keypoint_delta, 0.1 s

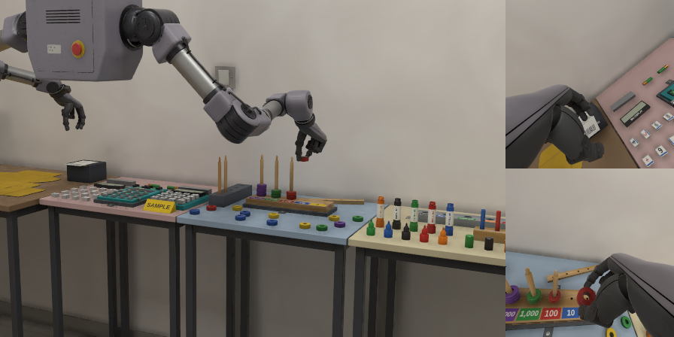R 173 334 2190, -22 96 19, 75 4 66, 16, tips 14 25 124, 22 67 125, 5 45 63, -12 43 56, -28 40 51. L -682 283 2562, 0 100 0, -47 0 -88, 48, tips 15 -15 124, 23 -78 125, 5 -78 125, -11 -40 66, -27 -38 59. Base. Camera 526, 0 17 99, 100 -1 0

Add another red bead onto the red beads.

R483488552508500504483499486t502517496i499483495m500500500r500500500l500500500 L500500500502500504498500496t500500500m500500500r500500500l500500500 B500500500
